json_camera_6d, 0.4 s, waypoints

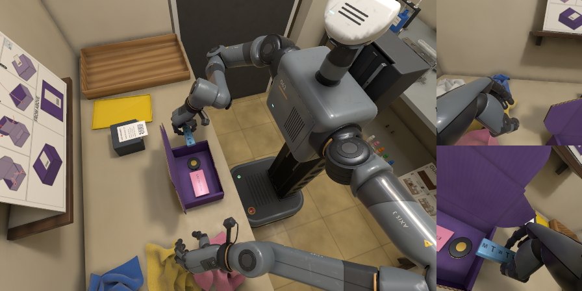R -123 -60 874, 14 42 89, -99 12 10, 14, tips 16 26 123, 25 68 125, 6 45 63, -13 42 57. L -87 278 646, -40 -10 91, 82 -49 31, 29, tips 17 -24 124, 26 -69 125, 6 -70 125, -15 -69 121. Base. Camera 857, 4 -49 -87
{"right": {"position": [-0.123, -0.060, 0.874], "rotation": [0.066, 0.898, -0.435, -0.988, 0.120, 0.099], "gripper": 0.014, "thumb": [0.016, 0.026, 0.123], "index": [0.025, 0.068, 0.125], "middle": [0.006, 0.045, 0.063], "ring": [-0.013, 0.042, 0.057]}, "left": {"position": [-0.087, 0.278, 0.646], "rotation": [-0.416, -0.866, -0.277, 0.816, -0.490, 0.308], "gripper": 0.029, "thumb": [0.017, -0.024, 0.124], "index": [0.026, -0.069, 0.125], "middle": [0.006, -0.070, 0.125], "ring": [-0.015, -0.069, 0.121]}, "base": [0.000, 0.000, 0.000]}

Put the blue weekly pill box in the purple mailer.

{"right": {"position": [-0.086, 0.071, 0.820], "rotation": [0.081, 0.883, -0.462, -0.997, 0.070, -0.040], "gripper": 0.000, "thumb": [0.020, 0.044, 0.119], "index": [0.024, 0.051, 0.119], "middle": [0.006, 0.045, 0.063], "ring": [-0.013, 0.041, 0.058]}, "left": {"position": [-0.087, 0.278, 0.646], "rotation": [-0.413, -0.867, -0.279, 0.817, -0.488, 0.307], "gripper": 0.029, "thumb": [0.017, -0.024, 0.124], "index": [0.026, -0.070, 0.125], "middle": [0.006, -0.070, 0.125], "ring": [-0.015, -0.069, 0.121]}, "base": [0.000, 0.000, 0.000]}
